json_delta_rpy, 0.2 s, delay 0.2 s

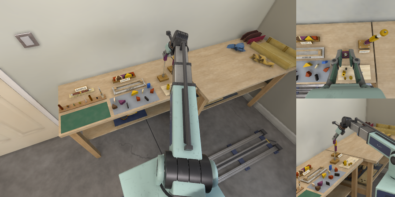R 762 -311 254, 58 0 -82, 0 -100 1, 19. Camera 23 141 838, 56 -23 -80, -39 -92 0

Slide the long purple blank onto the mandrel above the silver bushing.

{"arm": {"position": {"x": 0.3, "y": -0.1, "z": -34.3}, "grip": 0.11}}
